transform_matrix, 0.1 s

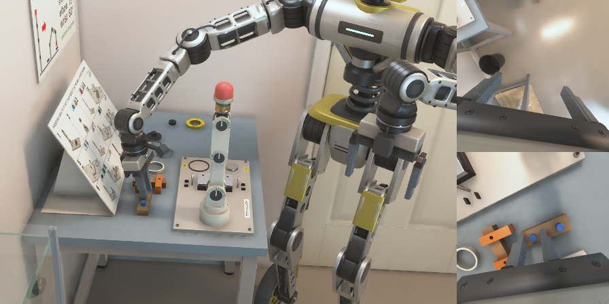R 491 -381 36, -8 20 -98, 92 38 0, 26. L 528 235 353, 0 0 -100, 0 100 0, 110. Base. Camera 1469 452 936, -74 -44 -51, -55 83 8
right matrix: -0.373 0.925 -0.076 0.491 0.904 0.381 0.196 -0.381 0.210 0.004 -0.978 0.036; gripper: 0.026
left matrix: -1.000 0.000 0.000 0.528 0.000 1.000 0.000 0.235 0.000 0.000 -1.000 0.353; gripper: 0.110
base: 0.000 0.000 0.000

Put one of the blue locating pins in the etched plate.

right matrix: -0.374 0.924 -0.076 0.491 0.904 0.381 0.195 -0.381 0.209 0.004 -0.978 0.036; gripper: 0.000
